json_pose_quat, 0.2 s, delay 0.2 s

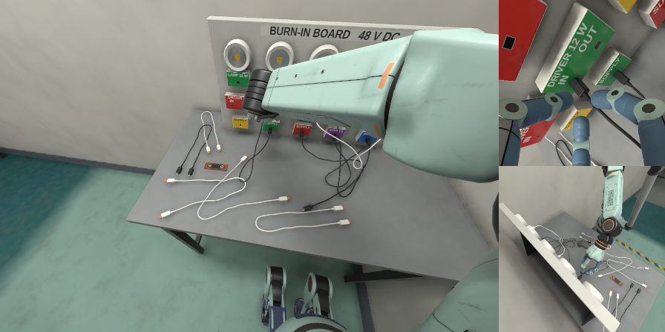R 566 254 979, 75 3 -66, -66 -3 -75, 22, tips 0 -18 145, 17 9 146, -17 9 146. Base. Head 10 54. Camera 74 223 1323, 58 10 -80, 17 -99 0
{"arm": {"position": [0.566, 0.254, 0.979], "rotation": [0.298, -0.657, 0.629, -0.288], "gripper": 0.022, "thumb": [0.000, -0.018, 0.145], "index": [0.017, 0.009, 0.146], "middle": [-0.017, 0.009, 0.146]}, "base": [0.000, 0.000, 0.000], "head": [0.172, 0.935]}

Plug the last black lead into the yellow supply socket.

{"arm": {"position": [0.561, 0.254, 0.984], "rotation": [0.302, -0.659, 0.628, -0.284], "gripper": 0.027, "thumb": [0.000, -0.021, 0.146], "index": [0.019, 0.011, 0.146], "middle": [-0.019, 0.011, 0.147]}}
